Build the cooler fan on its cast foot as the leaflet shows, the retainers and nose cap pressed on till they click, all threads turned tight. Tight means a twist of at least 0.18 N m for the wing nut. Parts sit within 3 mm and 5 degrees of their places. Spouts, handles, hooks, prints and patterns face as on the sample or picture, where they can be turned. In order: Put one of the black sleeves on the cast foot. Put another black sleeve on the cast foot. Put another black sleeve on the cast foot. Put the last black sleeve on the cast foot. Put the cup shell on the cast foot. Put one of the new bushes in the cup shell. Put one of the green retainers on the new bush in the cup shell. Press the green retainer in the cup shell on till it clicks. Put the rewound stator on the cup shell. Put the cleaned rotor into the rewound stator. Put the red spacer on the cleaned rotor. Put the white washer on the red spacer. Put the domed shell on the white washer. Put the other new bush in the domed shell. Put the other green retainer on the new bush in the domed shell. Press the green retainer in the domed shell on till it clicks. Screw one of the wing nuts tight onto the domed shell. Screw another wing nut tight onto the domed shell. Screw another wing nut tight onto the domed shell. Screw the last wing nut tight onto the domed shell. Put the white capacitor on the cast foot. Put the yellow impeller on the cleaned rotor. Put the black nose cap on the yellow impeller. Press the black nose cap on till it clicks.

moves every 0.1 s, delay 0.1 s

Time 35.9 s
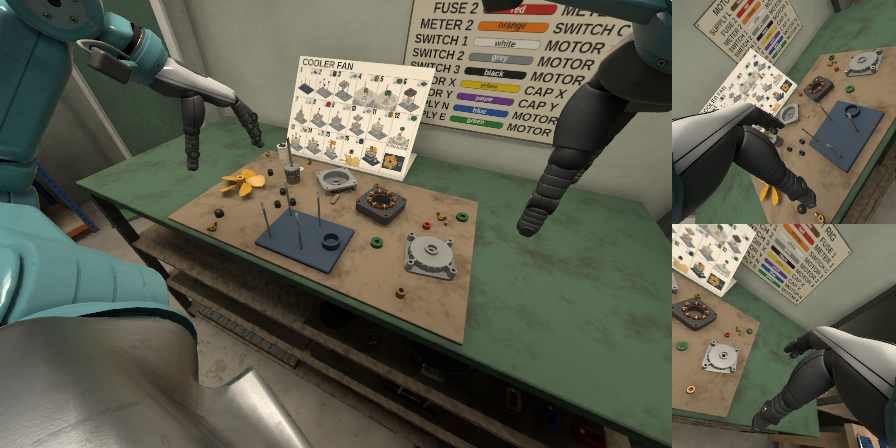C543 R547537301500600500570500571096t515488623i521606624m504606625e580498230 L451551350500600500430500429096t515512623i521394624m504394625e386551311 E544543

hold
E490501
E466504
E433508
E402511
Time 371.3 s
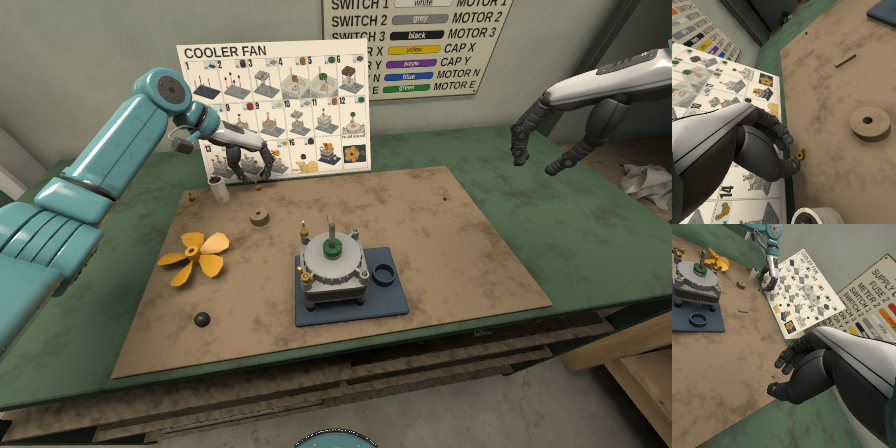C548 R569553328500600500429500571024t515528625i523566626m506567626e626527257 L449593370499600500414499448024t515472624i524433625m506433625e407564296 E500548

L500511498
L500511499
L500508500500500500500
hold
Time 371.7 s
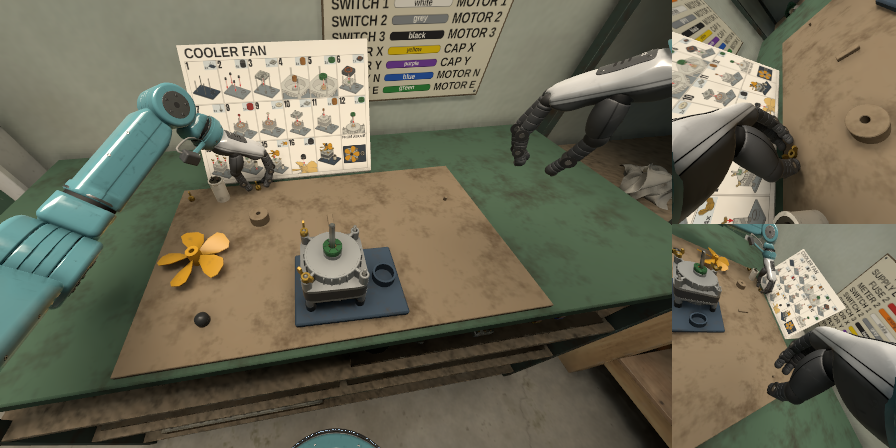C548 R569553328500600500429500571024t515528625i523566626m506567626e626527257 L449597370499600500416499446024t515472624i524433625m506433625e406567295 E500548

L500502500
Lt500498501i500502501m500503500
Lt500496501i500504501m500505500
Lt500495500i500505500m500505500
Lt500494500i500507500m500505500
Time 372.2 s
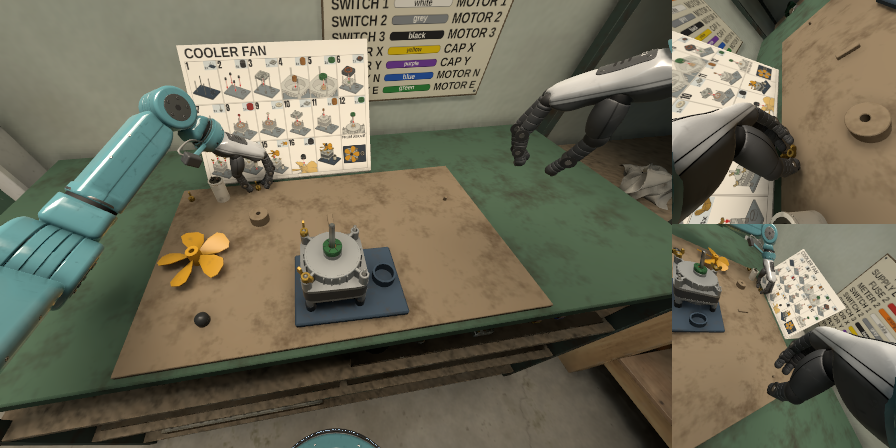C548 R569553328500600500429500571024t515528625i523566626m506567626e626527257 L449597370499600500416499446019t515470625i524435626m506437626e406567295 E500548

Lt500494500i500507500m500505500
Lt500495500i500507500m500505500
Lt500495500i500508499m500506500
Lt500494500i500508499m500506500
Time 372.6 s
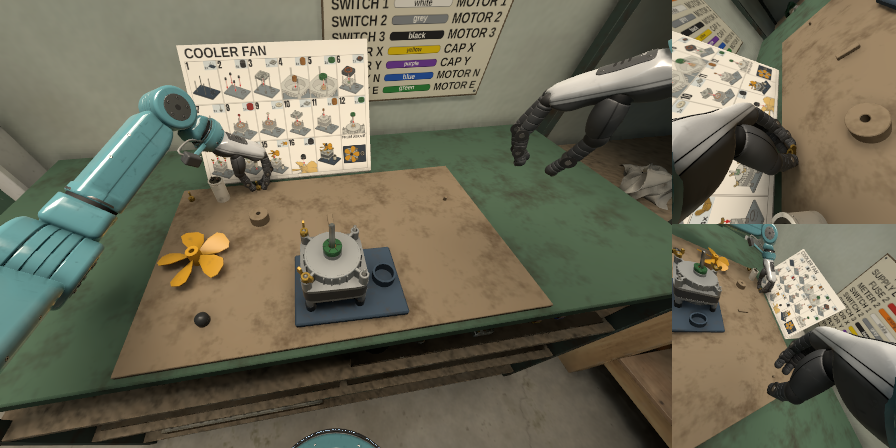C548 R569553328500600500429500571024t515528625i523566626m506567626e626527257 L449597370500600500416500446007t515464625i524443626m506443626e406567295 E500548

Lt500499499i499503499m500504499
Lt501494498i499503499m500502498
Lt501490496i498504498m500503497
hold
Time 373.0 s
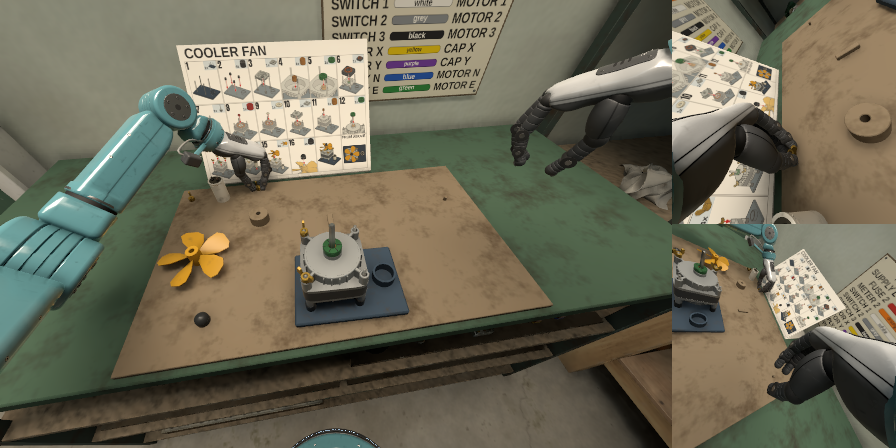C548 R569553328500600500429500571024t515528625i523566626m506567626e626527257 L449597370499600500416499446004t515464625i524445626m507445626e406567295 E500548

hold
Li499505498m499504498
hold
hold
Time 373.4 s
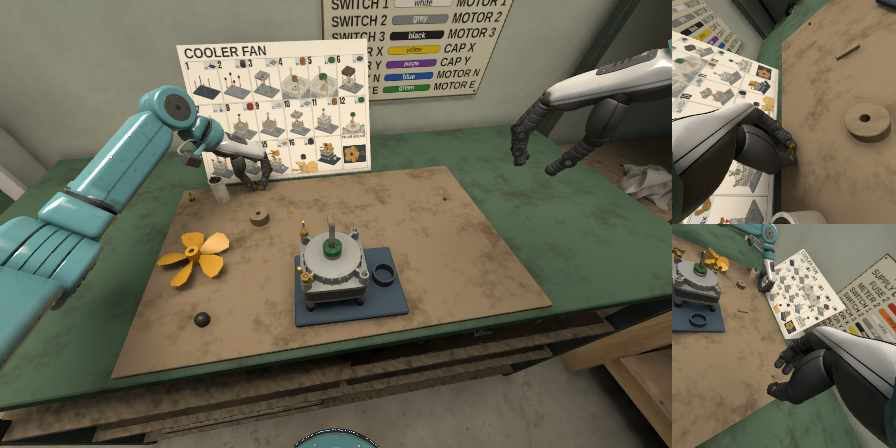C548 R569553328500600500429500571024t515528625i523566626m506567626e626527257 L449597370499600500416499446003t515463624i524445626m506444625e406567295 E500548

L500496500e498495501
L500491500
L501480499
L505473496
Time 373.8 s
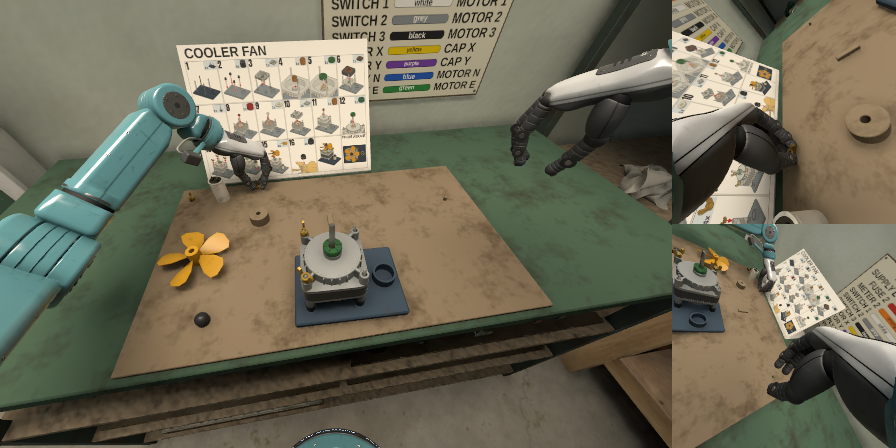C548 R569553328500600500429500571024t515528625i523566626m506567626e626527257 L449595370499600500416499446003t515463624i525445626m506444625e405565295 E500548

L516472485500502500500
L527476473500503500500
L533482466500504500500
L536485464499505500500
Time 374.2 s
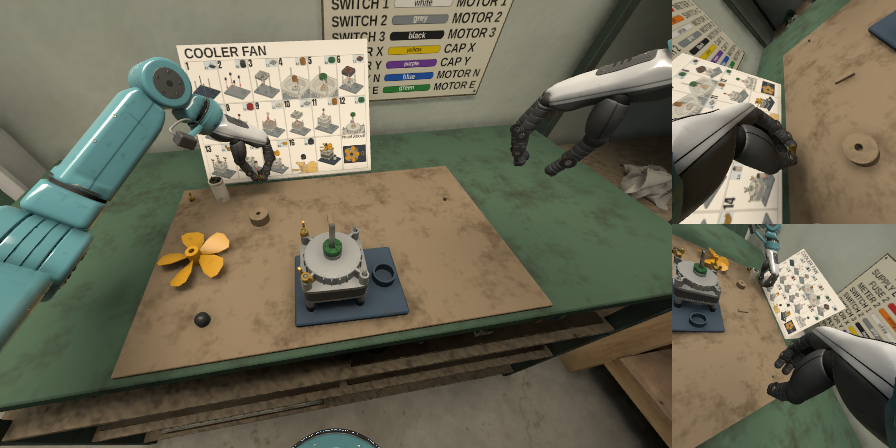C548 R569553328500600500429500571024t515528625i523566626m506567626e626527257 L457584362499600500414499448003t515463624i525445626m506444625e404564295 E500548

L537487463499505500500
L538487463499505500500
L537487463500505499500
L537487463500505499500
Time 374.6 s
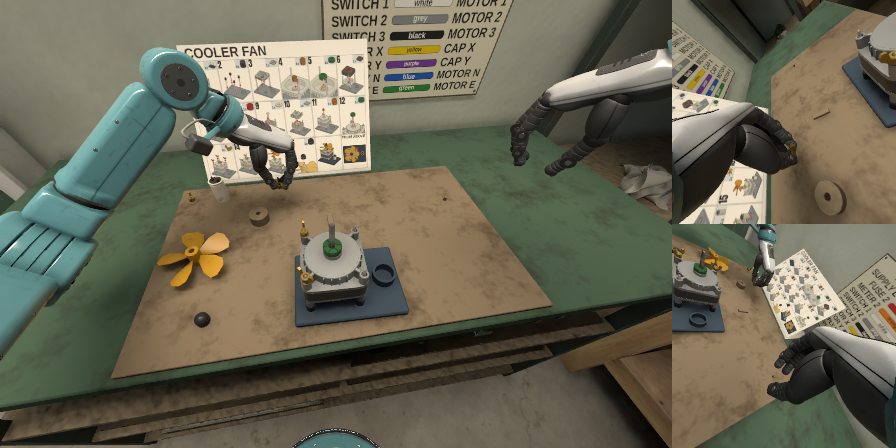C548 R569553328500600500429500571024t515528625i523566626m506567626e626527257 L472579347499600500411499454003t515463624i525445626m506444625e406566295 E500548

L537487463499504500500
L537486464499504500500
L537486464499505500500
L536487464500505500500
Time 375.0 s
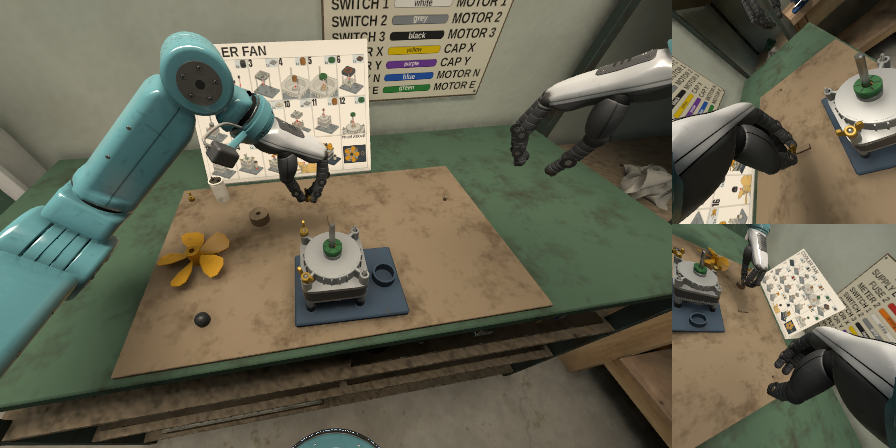C548 R569553328500600500429500571024t515528625i523566626m506567626e626527257 L487573331499600500408499460003t515463624i525445626m506444625e414565298 E500548

L534488466500504500500
L530489470500504500500e520492507
L522491478499503499500e515492506
L515495485499502499500
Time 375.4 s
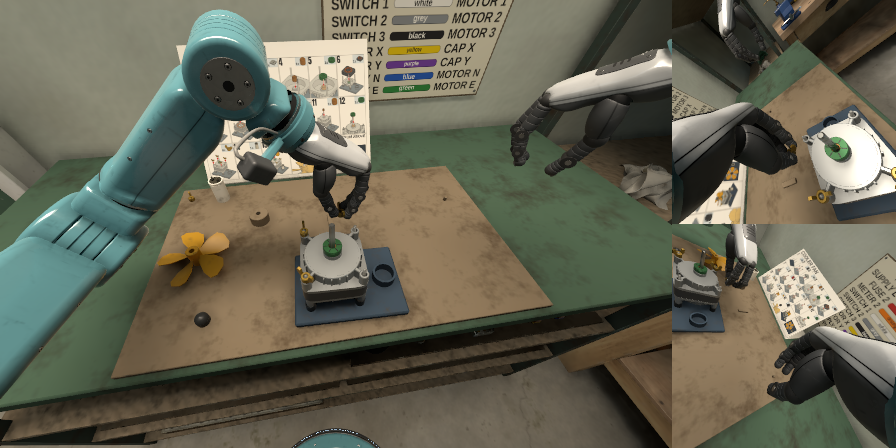C548 R569553328500600500429500571024t515528625i523566626m506567626e626527257 L501568318498600500406499465003t515463624i525445626m506444625e422562302 E500548

L507498493
hold
hold
hold
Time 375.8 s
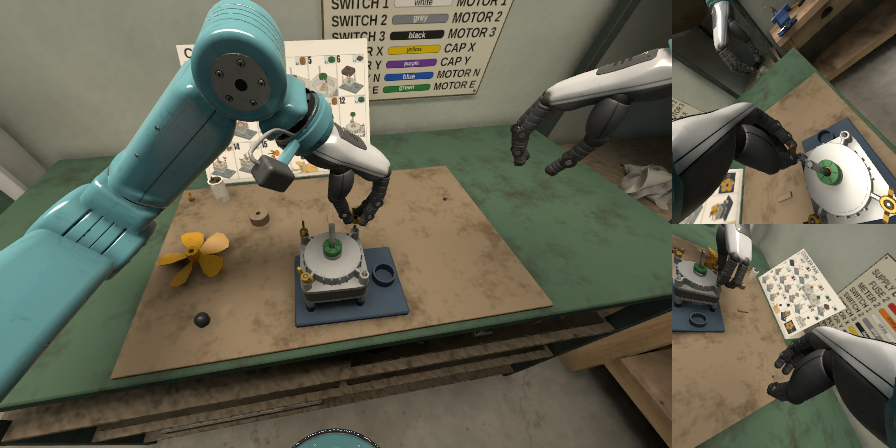C548 R569553328500600500429500571024t515528625i523566626m506567626e626527257 L503567315499600499406499466003t515463624i525445626m506444625e424561302 E500548

hold
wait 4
L499503500
L499506500
L499507500
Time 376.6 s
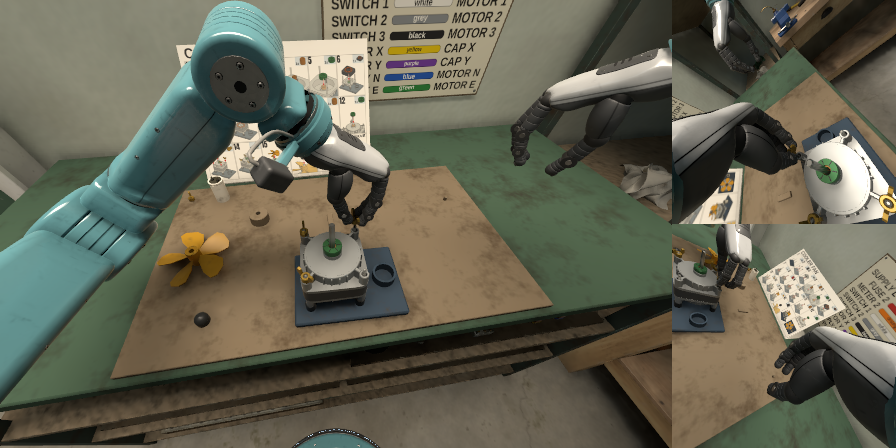C548 R569553328500600500429500571024t515528625i523566626m506567626e626527257 L503568315499600499406499466003t515463624i525445626m506444625e423562302 E500548

L500505500
L500504500
L500505500
L500506500
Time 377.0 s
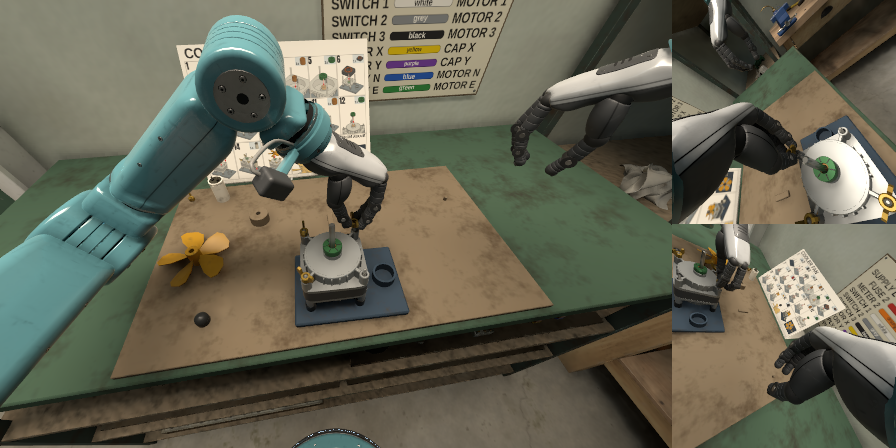C548 R569553328500600500429500571024t515528625i523566626m506567626e626527257 L503570316500600500406499466003t515463624i524446625m506445625e422563301 E500548

L500507500
hold
hold
hold
Lt501494499i499504499m500503499
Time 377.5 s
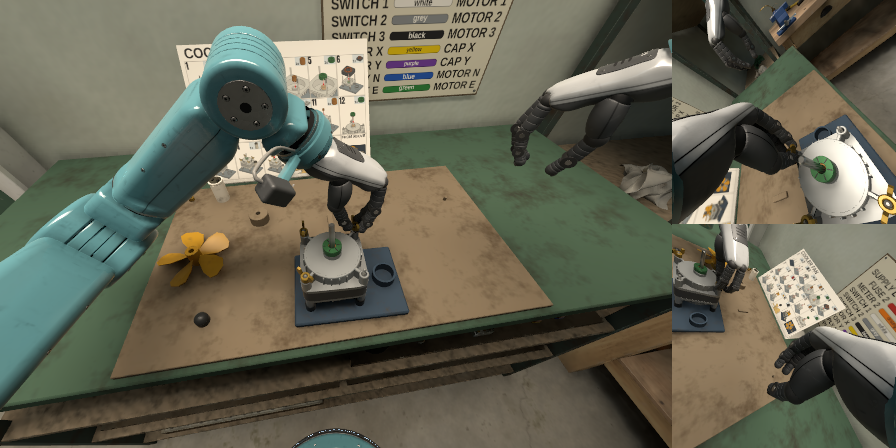C548 R569553328500600500429500571024t515528625i523566626m506567626e626527257 L503571315500600499406499466004t515463625i525444626m506444625e422564301 E500548

Lt500498500i500501500m500501500
Lt500501500i500499500m500499500
Lt500501500m500499500
Lt500501500i500499500m500499500
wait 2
Li499500499m500500499
hold
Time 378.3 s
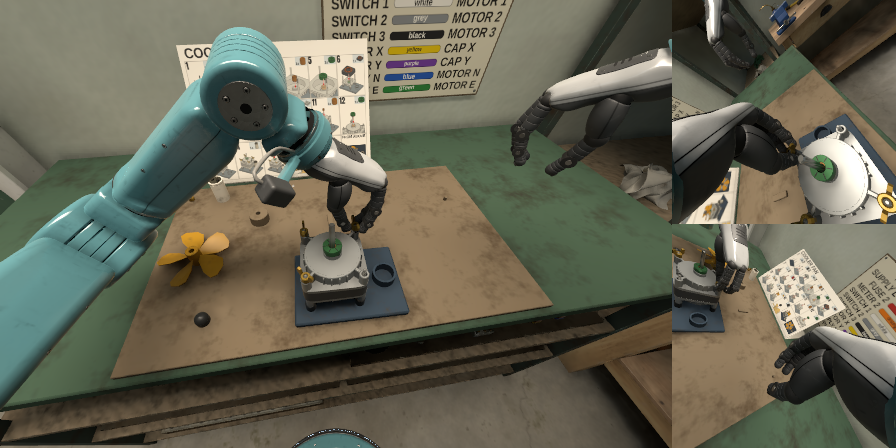C548 R569553328500600500429500571024t515528625i523566626m506567626e626527257 L503571315499600499406499466007t515464625i525443626m506442625e422564301 E500548

hold
hold
L500498501i500501500
L501496501501504499500
L501497500501524499500i500502500
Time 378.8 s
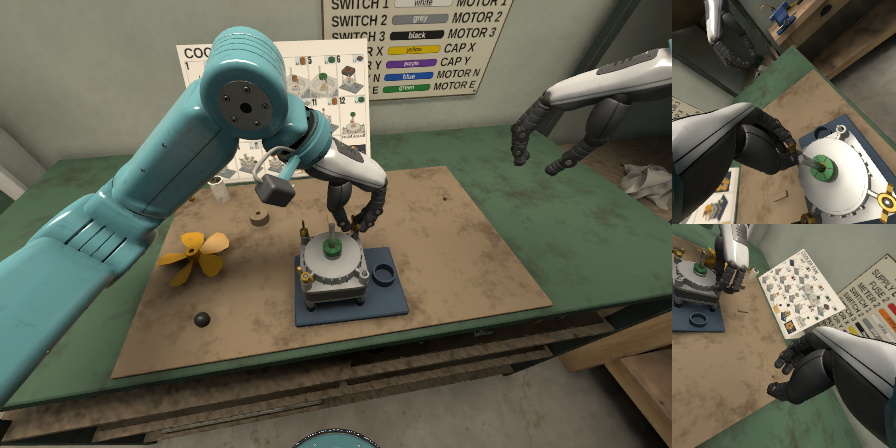C548 R569553328500600500429500571024t515528625i523566626m506567626e626527257 L503571316500600500405500468007t515464625i525442626m506442625e422564301 E500548

L500499500500546500500m500501500
L500500500499559500500e512481507
L500500500500562500500e515466510
L500500500500561500500t500499499e520454510
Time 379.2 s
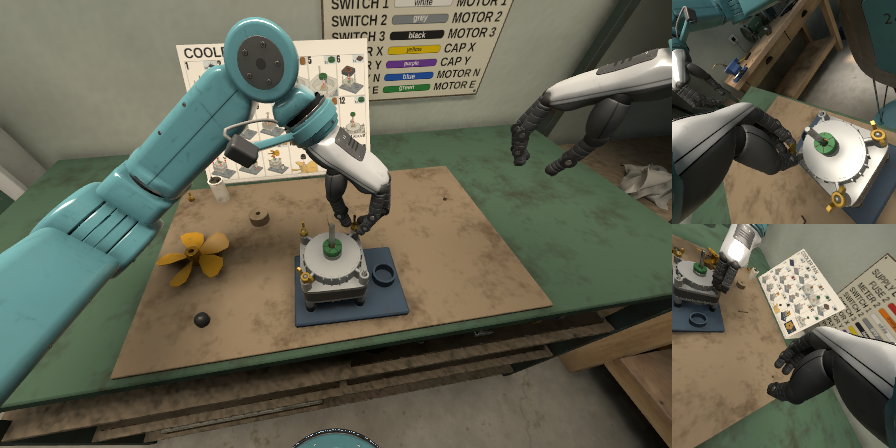C548 R569553328500600500429500571024t515528625i523566626m506567626e626527257 L503571316499600500409499541008t515465625i525442626m506443625e427557303 E500548

L500500500500561500500i500503499e530449508
L500500500500561499500e539448504
L500498501500553499500e541459499
L499490501500512499500i499503499
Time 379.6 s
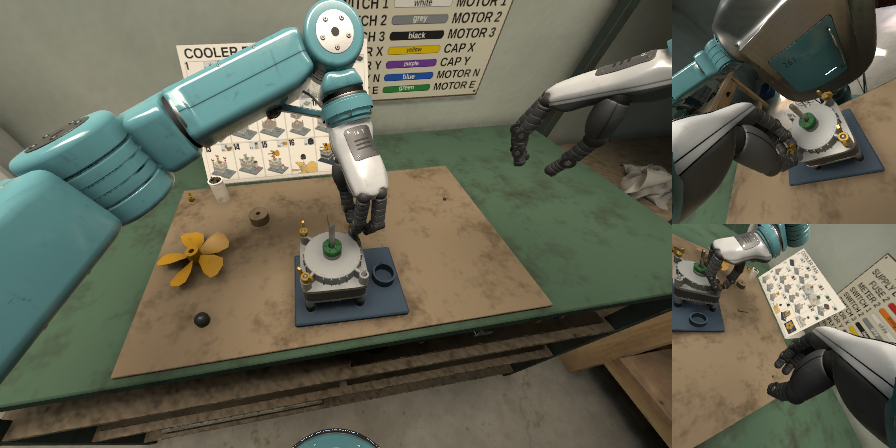C548 R569553328500600500429500571024t515528625i523566626m506567626e625527257 L504571316500600500469500595007t515465624i525442626m506443625e441537305 E500548

L499484501500468500500m500501501e468490499
L497488501501444500500e442494497
L499494500500438500500i500501500m499500500e439493493
L501499499500438499500i500497500m500499499e444491489
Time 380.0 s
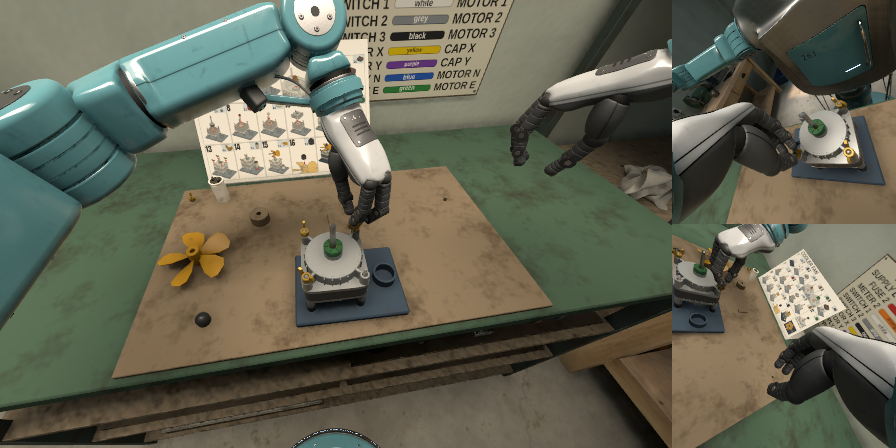C548 R569553328500600500429500571024t515528625i523566626m506567626e626527257 L503566316498600501420498560005t515464624i524445625m506443626e424533304 E500548

L501499499500439498500t500500501m500499500
L500499498500443498500
L501499498500447498500e477468485
L501499499500450498500
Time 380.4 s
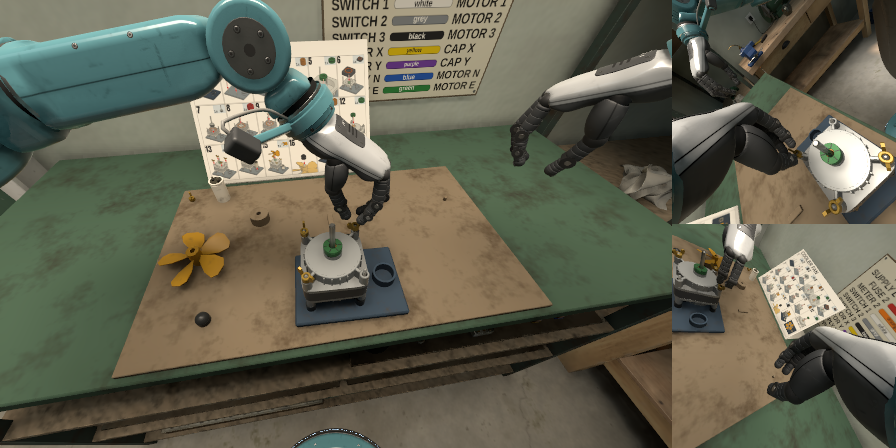C548 R569553328500600500429500571024t515528625i523566626m506567626e626527257 L503567316498600500401498483007t515464625i524442625m506442625e410524299 E500548

L501499499500452499500
L501499499500452499500
L501500499500447499500e527474498
L501500500500442499500
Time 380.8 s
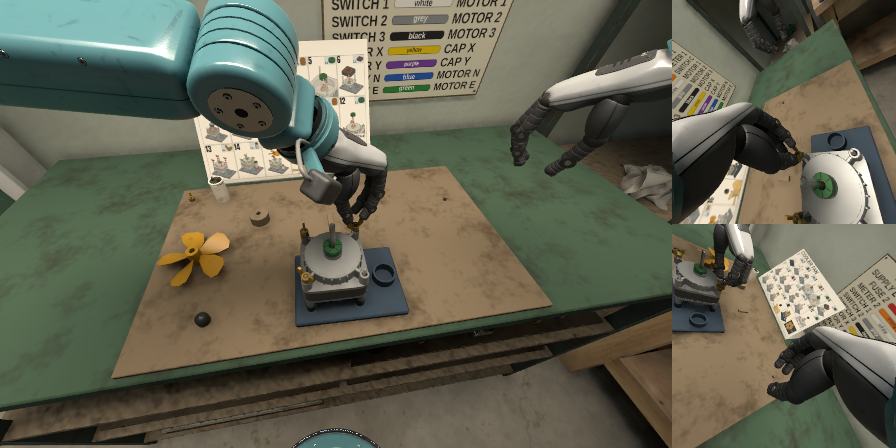C548 R569553328500600500429500571024t515528625i523566626m506567626e626527257 L503566316499600500436499423007t515464625i524442625m506442625e414511296 E500548

L501500500500438499500
L501500500500437500500e559478497
L501500500500437500500
L501500499500439500500
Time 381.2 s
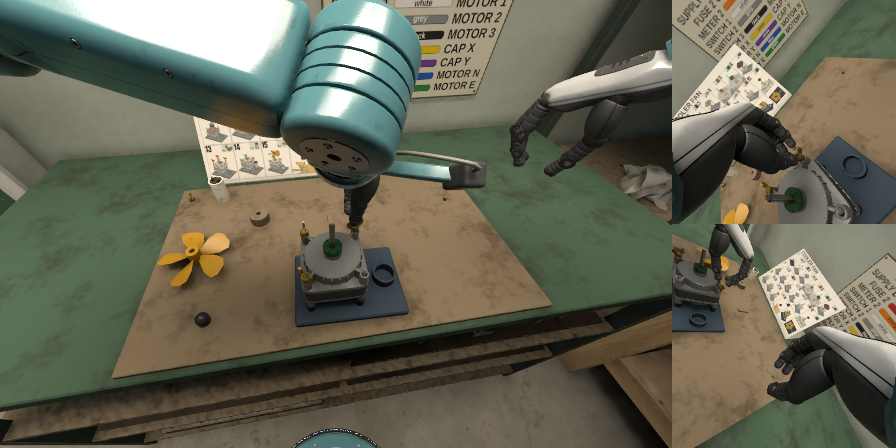C548 R569553328500600500429500571024t515528625i523566626m506567626e626527257 L503566316500600500519500402007t515464625i524442625m506442625e436503295 E500548

L501500498500458500500
L501500499500481501500
hold
hold
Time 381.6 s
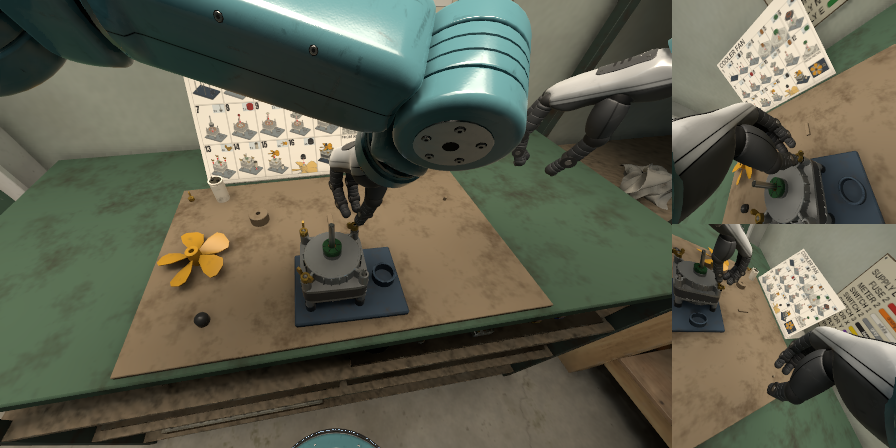C548 R569553328500600500429500571024t515528625i523566626m506567626e626527257 L504566316500600500554500416007t515464625i524442625m506442625e446503294 E500548

hold
L500509499500498500500e500512507
L500516499500500500500e500516509
L500514500499521500500e483511508
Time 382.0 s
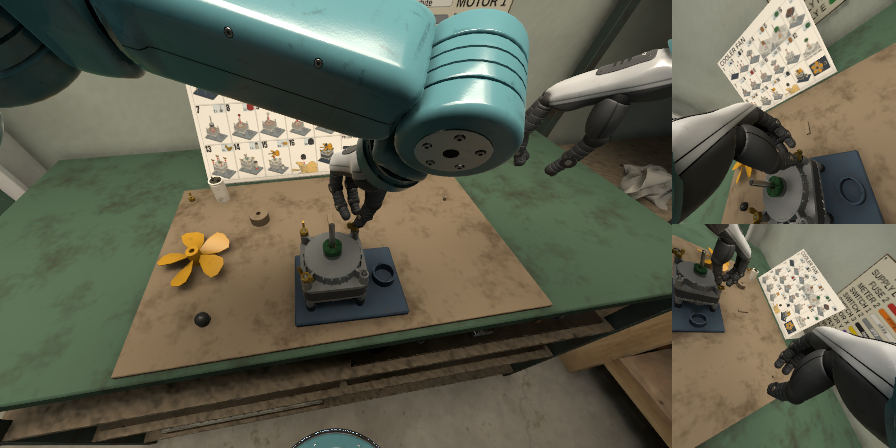C548 R569553328500600500429500571024t515528625i523566626m506567626e626527257 L504569315500600500555500416007t515464625i524442625m506442625e447507296 E500548

L500505500499546500500e458507507
L499501500500560499500e444513507
L499500500500563499500t501500499
L499500500500563500500t500499499i499501500
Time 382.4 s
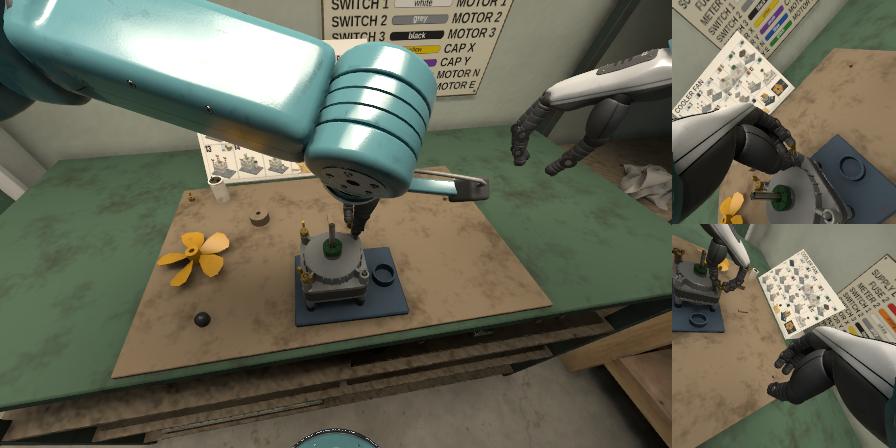C548 R569553328500600500429500571024t515528625i523566626m506567626e626527257 L504571315500600499484499401009t516465625i524441625m506442625e427511299 E500548

L499500500500561500500i499502500e448522497
L500500500500556499500
L500500500500552499500t499498499
L500500500500550499500i500504499
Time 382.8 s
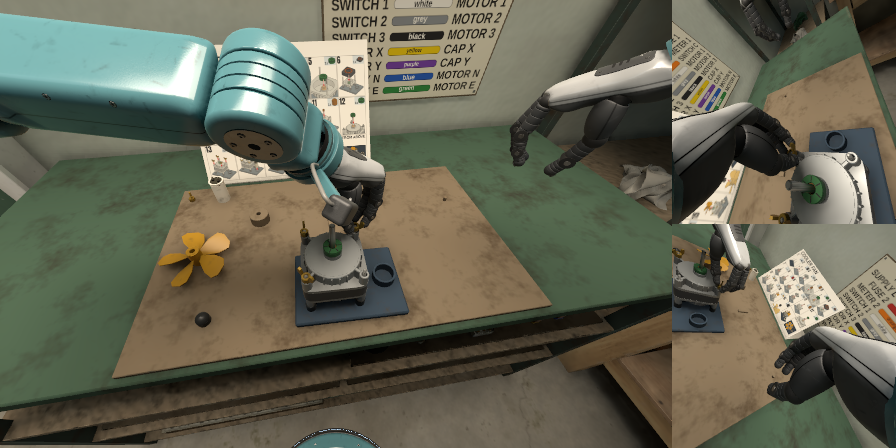C548 R569553328500600500429500571024t515528625i523566626m506567626e626527257 L504571316499600500418499443009t515465624i524440626m506442625e411521298 E500548

L500500501500549499500
L500500501500548500500i500504499e506532509
L500500501501551500500i499504499
L499500500500555500500t500498500
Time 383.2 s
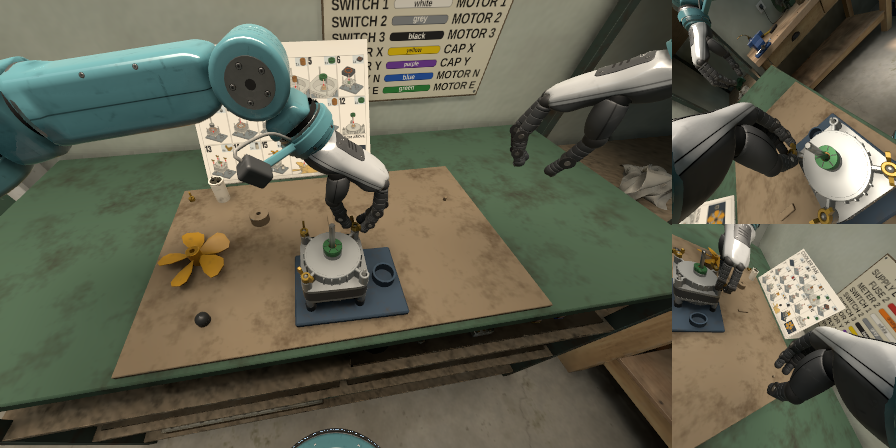C548 R569553328500600500429500571024t515528625i523566626m506567626e626527257 L504571316499600500400499510008t515465624i524441626m506442625e412533301 E500548

L499500500500558500500i499505499
L500500500500561500500e552508510
L500501501501563500500i499505498
L500501501501563500500i499505498e563489502
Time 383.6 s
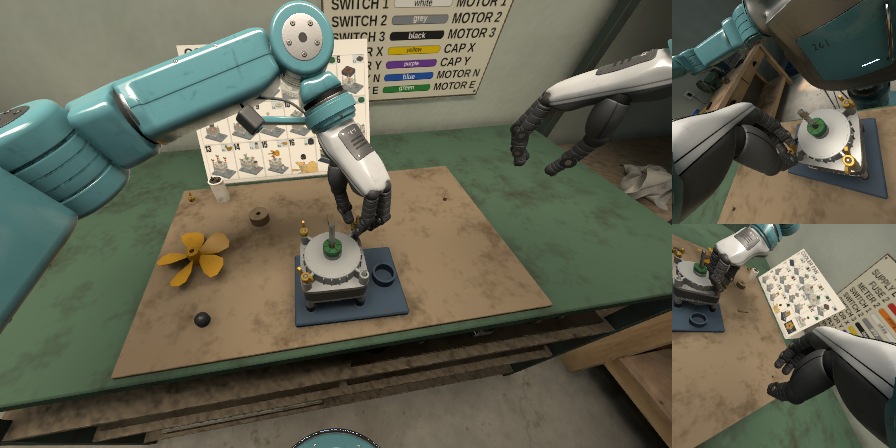C548 R569553328500600500429500571024t515528625i523566626m506567626e626527257 L504571316500600500442500582007t515464624i524442626m506442626e432538306 E500548

L500496500500536500500
L499486501501489500500t501498500e488485499
L498485501501453501500e452488498
L497491501500440501500t501500500e441494495
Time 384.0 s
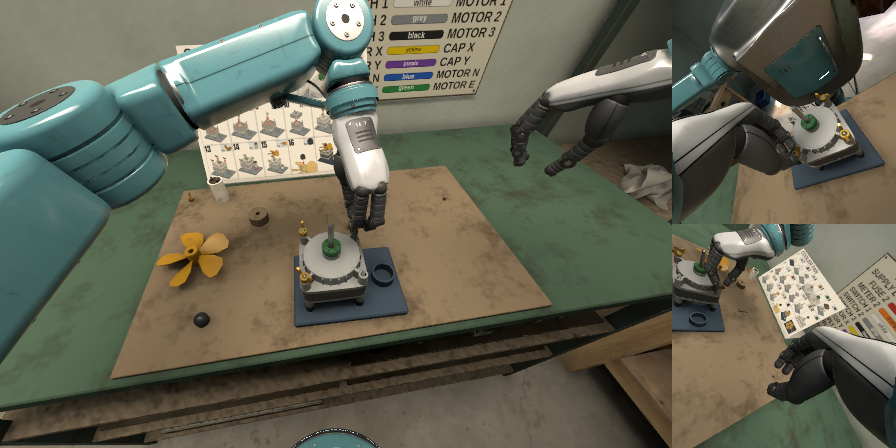C548 R569553328500600500429500571024t515528625i523566626m506567626e626527257 L504567316500600501444499583004t515463624i523446624m506442626e433533305 E500548

L499498500500438500500t500501500i500498501e442495491
L500499500500438499500i501496501
L500499499500441499500
L500499499500446498500e472469484
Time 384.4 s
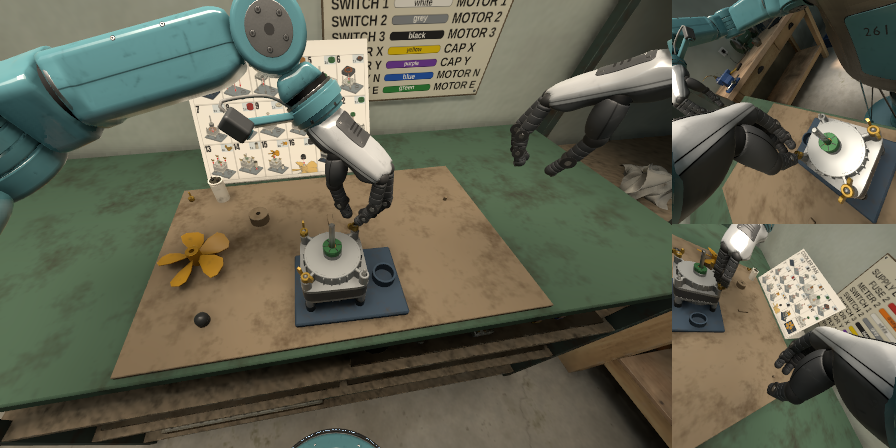C548 R569553328500600500429500571024t515528625i523566626m506567626e626527257 L503566316498600500401498511006t515464624i524443625m506442626e413528301 E500548

L501499499501450498500
L500499499500452499500
L500500499500453499500
L500500499500451499500
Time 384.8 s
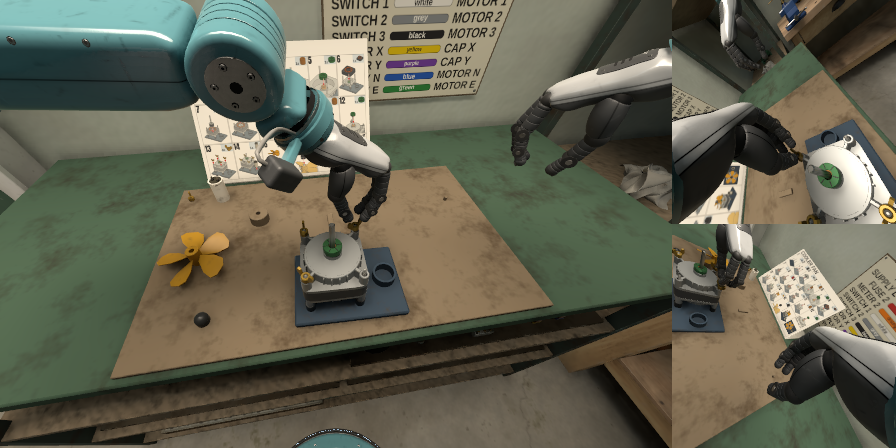C548 R569552328500600500429500571024t515528625i523566626m506567626e626527257 L503566315499600500416499445007t515464624i524442625m506442626e411513295 E500548

L501500500500447500500e531474498
L501500500499442500500
L502500500500439499500
L501499500501438500500e558479495
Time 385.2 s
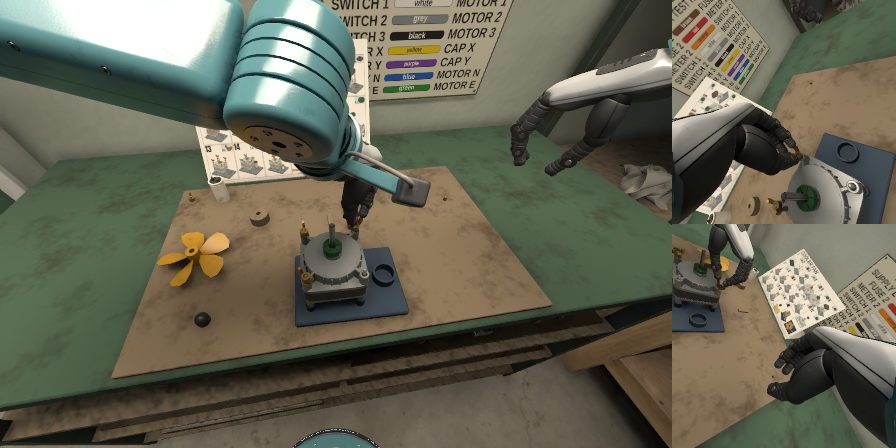C548 R569553328500600500429500571024t515528625i523566626m506567626e626527257 L504566315500600499481499402007t515464624i524442625m506442626e426504295 E500548

L501500500500437500500
L501500500500443500500e550503500
L500500499500464500500
hold
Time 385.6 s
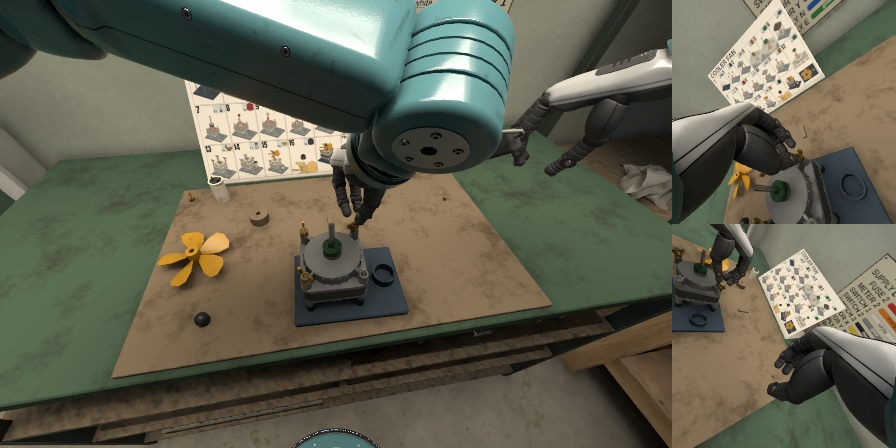C548 R569553328500600500429500571024t515528625i523566626m506567626e625527257 L504566316500600500552500415007t515464624i524442625m506442626e445502294 E500548

hold
hold
hold
hold
L501509500500498500500e504515508
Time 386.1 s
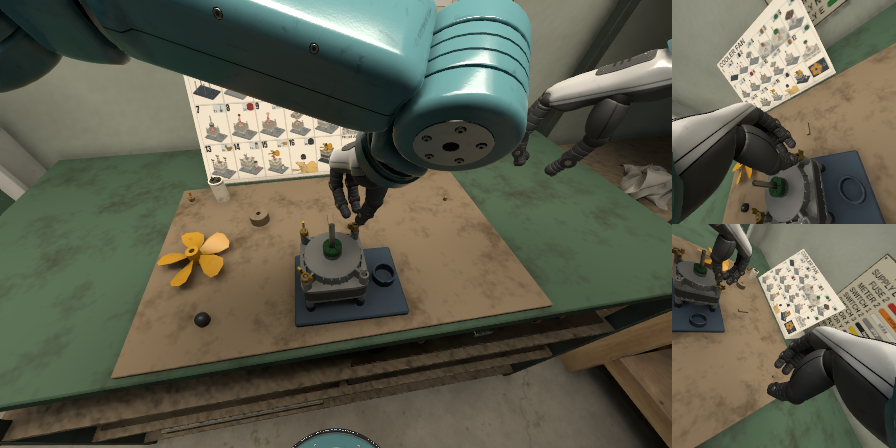C548 R569553328500600500429500571024t515528625i523566626m506567626e626527257 L504566315500600500554500416007t515464624i524442625m506442626e446502294 E500548

L501517500500500500500e502522512
L500515501499521500500
L499505501500546500500
L498500499500559500500
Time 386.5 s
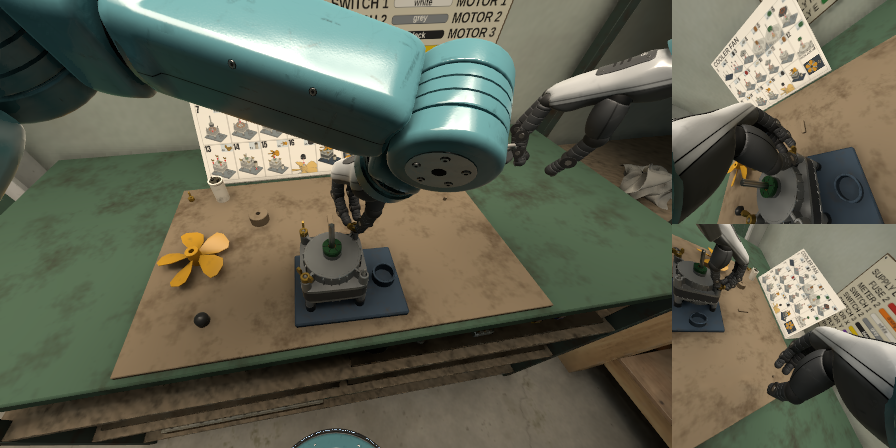C548 R569553328500600500429500571024t515528625i523566626m506567626e625527257 L504571316500600500537499407008t515464624i524442625m506442626e439508298 E500548

L499501499500562500500e440512502
L499501500500562500500
L499500500500561500500t498499500i499502500
L499501500500557500500
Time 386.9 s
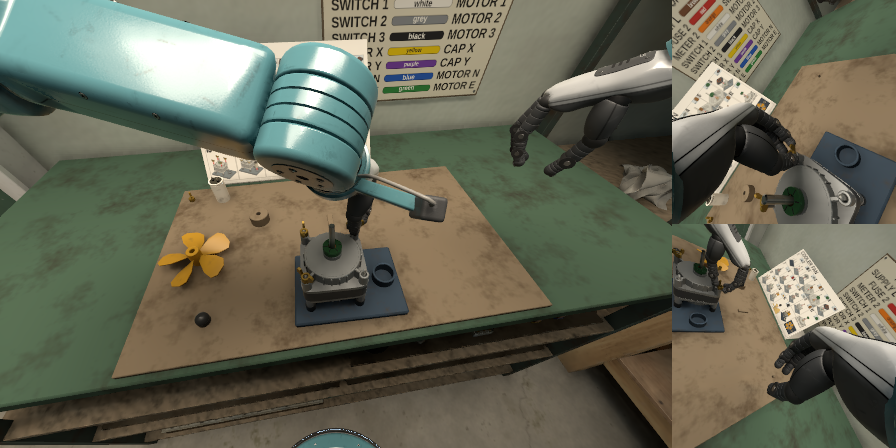C548 R569553329500600500429500571024t515528625i523566626m506567626e626527257 L504571316499600500453500412009t516465625i524440626m506442626e417516299 E500548

L499500501500552499500i499503500
L499500501500549499500i499504499
L500500501500548499500
L500500501500548500500t499498499i500505498e507539510
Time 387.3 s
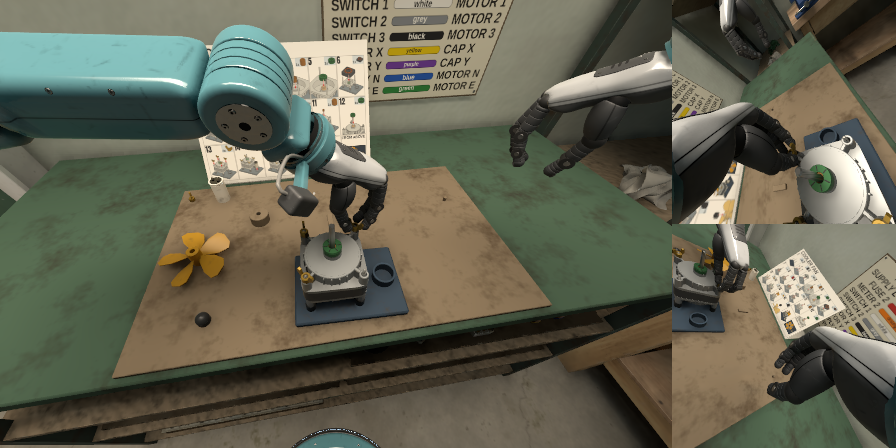C548 R569553328500600500429500571024t515528625i523566626m506567626e626527257 L504571316500600500406500466009t515465625i524440626m506442626e409527299 E500548

L500500501500551500500i500505498
L499501501500555500500
L500500500500558500500i499505498
L500500500500561500500
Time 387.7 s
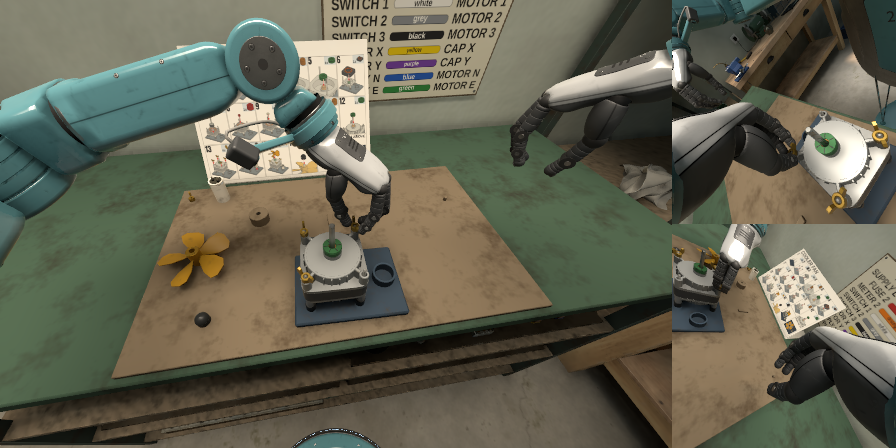C548 R569553328500600500429500571024t515528625i523566626m506567626e626527257 L503571316500600500408500539008t514464624i524441626m506442626e421539304 E500548

L500500501500563500500
L500500501501563500500e562489502
L500495500t501498500
L499486501501489501500
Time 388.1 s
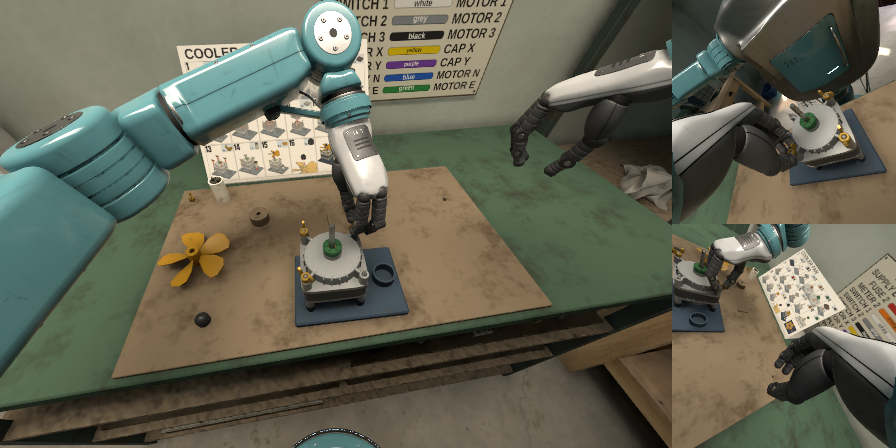C548 R569553328500600500429500571024t515528625i523566626m506567626e625527257 L504571316500600500469500595008t514465624i524442625m506442626e442537305 E500548

L498485501501453501500i499504499e454493499
L497492501500439500500t501500500e440493496
L499498500500438499500t501501500i500498501e442492492
L500500500500439499500i501496501
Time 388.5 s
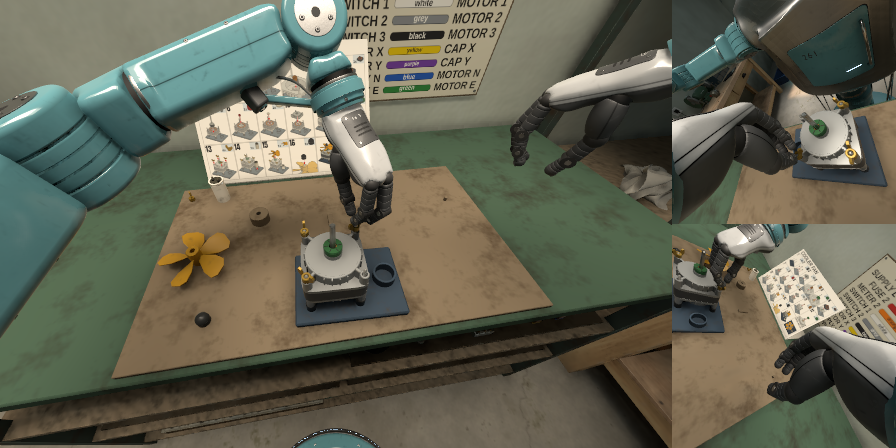C548 R569553328500600500429500571024t515528625i523566626m506567626e626527257 L504567316499600501420499560004t515463624i523446624m506442626e422534304 E500548

L500500499500441499500t500501500
L500499499500445499500e471473486
L500499499500449498500
L500500499500450499500
